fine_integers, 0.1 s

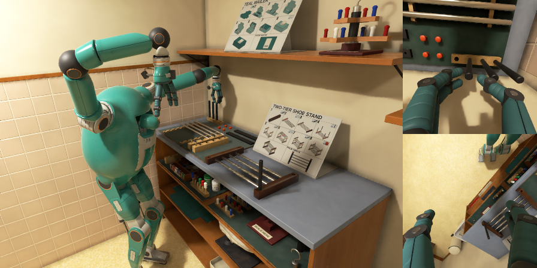R 401 -308 1252, 0 0 -100, -1 100 0, 126, tips 0 -75 146, 12 74 147, -12 74 147. L 341 716 1022, 0 -1 -100, -77 64 -1, 26, tips 0 22 145, 12 -21 147, -12 -20 147. Base. Camera 792 -1131 1485, -28 89 -36, 96 29 -4
40057,-30831,125217,-158,31378,-54,12610,0,-7489,14558,1152,7363,14674,-1151,7364,14674,34078,71649,102164,13260,-28429,154,2553,0,2200,14534,1152,-2079,14682,-1151,-2047,14671,0,0,0

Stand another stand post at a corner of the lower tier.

40013,-30832,125262,-158,31375,-51,12610,0,-7487,14559,1151,7361,14675,-1152,7361,14675,34124,71621,100559,13252,-28450,148,1517,0,1707,14534,1151,-1487,14682,-1151,-1553,14672,6,-24,-2
